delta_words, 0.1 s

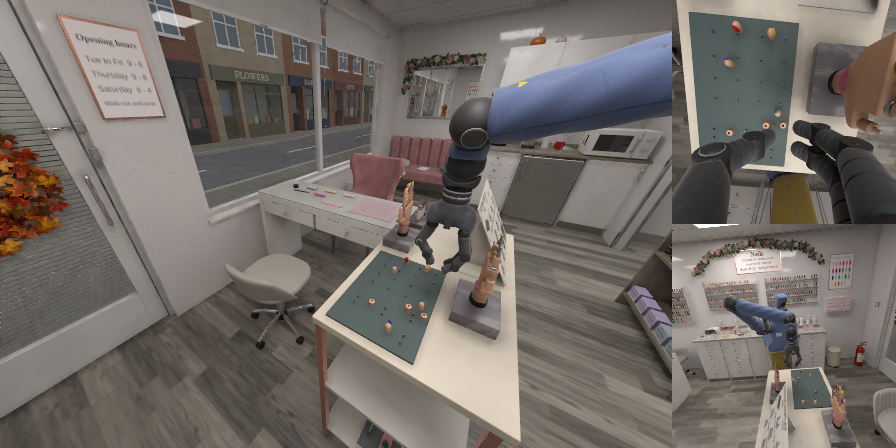R 279 375 491, 0 100 0, 84 0 -54, 20, tips 0 -22 177, 15 21 178, -15 20 178. Camera 1413, 0 47 88, 100 0 0

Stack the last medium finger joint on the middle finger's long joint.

R left 37 down 42 near 5 tipaway 0 open 1t500500500i500500500m500500500
